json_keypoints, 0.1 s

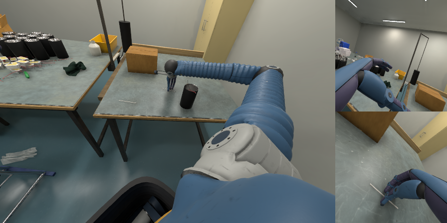R 576 -679 15, 0 0 -100, 44 -90 0, 16, tips 15 24 144, 23 56 142, 6 55 142, -10 56 138. L 687 -11 401, 24 -92 -32, -93 -13 -33, 116, tips 15 27 139, 24 -111 142, 6 -111 142, -9 -32 71. Camera 120 -68 506, 41 -58 -70, -74 -66 12
{"right": {"points": [576.7, -678.6, 135.2, 568.2, -662.3, 15.2, 584.3, -694.8, 15.2], "thumb": [14.8, 24.2, 144.5], "index": [23.0, 55.6, 142.2], "middle": [6.1, 55.4, 142.1], "ring": [-10.4, 56.3, 137.5]}, "left": {"points": [657.4, 98.9, 439.2, 623.0, -20.3, 378.7, 750.3, -2.0, 423.7], "thumb": [15.0, 27.2, 138.7], "index": [24.0, -110.9, 142.2], "middle": [6.0, -110.8, 142.1], "ring": [-8.9, -31.7, 70.8]}}

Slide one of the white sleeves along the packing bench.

{"right": {"points": [576.7, -679.0, 134.2, 570.1, -666.8, 14.2, 582.4, -691.5, 14.2], "thumb": [14.8, 28.6, 144.5], "index": [23.0, 50.5, 142.2], "middle": [6.1, 50.4, 142.0], "ring": [-10.4, 51.3, 137.5]}, "left": {"points": [657.5, 98.8, 439.0, 623.1, -20.4, 378.6, 750.4, -2.1, 423.7], "thumb": [15.1, 26.8, 138.8], "index": [24.1, -110.9, 142.2], "ring": [-9.0, -31.7, 71.5]}}
